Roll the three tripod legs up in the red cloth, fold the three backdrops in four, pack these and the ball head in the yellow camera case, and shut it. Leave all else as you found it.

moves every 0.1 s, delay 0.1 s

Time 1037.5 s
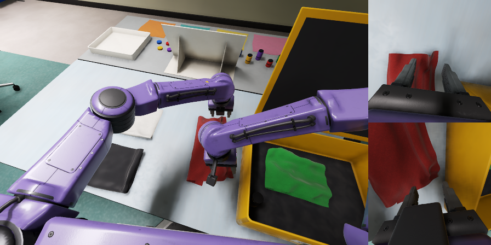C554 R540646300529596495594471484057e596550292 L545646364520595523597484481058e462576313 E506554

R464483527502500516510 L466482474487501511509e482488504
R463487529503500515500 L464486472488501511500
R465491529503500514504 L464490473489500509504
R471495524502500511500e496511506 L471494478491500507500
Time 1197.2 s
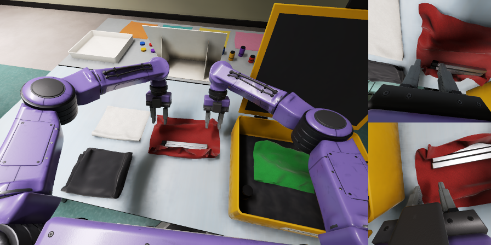C554 R534644347496592460401500510040e583582300 L478644353496592460599500489040e428570313 E506554

R502496530521499498500e508499498 L507495529520499498500
R502496530520499498503 L507496528520499498503
R502497528519499499500 L507497526519499498500
R501498525517499499500 L506498523517500498500
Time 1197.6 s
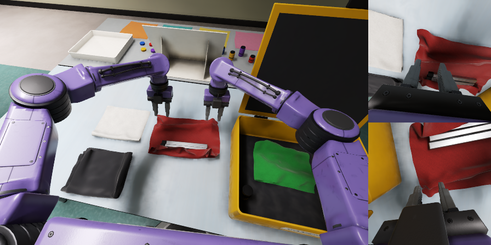C554 R535643357499598482400500509043e586582299 L480643362498598482599500490042e426567313 E506554

R501499519513499499500 L505499518513500499500
R500499513509500499500 L504499512509500499500
R500500507 L502499507
hold
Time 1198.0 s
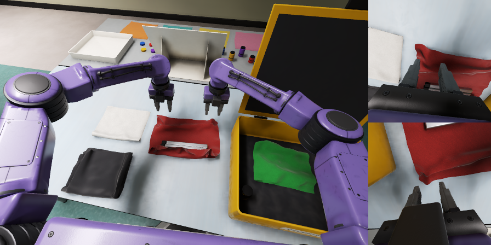C554 R535642364500600498400500508043e587581299 L482642369500600498599500490043e425566312 E506554

R500500501
L500500500
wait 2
R499500496 L501500496
R496500492 L502500491499500500500
